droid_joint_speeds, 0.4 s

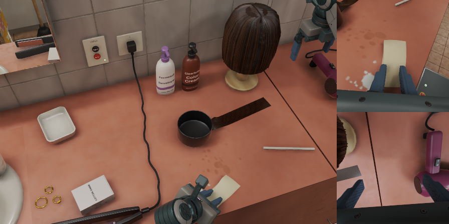R joints 48 0 67 0 -115 0, 724 -240 169, 0 0 -100, 0 -100 0, 110. L joints -15 24 113 66 -68 118, 419 212 17, 33 -69 -64, -90 -43 0, 23. Torso joints 852. Camera 43 469 947, 59 -20 -78, -32 -95 0

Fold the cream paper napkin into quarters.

[0.00, 0.00, 0.00, 0.00, 0.00, 0.00, 0.00, -0.31, -0.16, 0.27, -0.58, 0.44, 0.62, 0.78, 0.000]
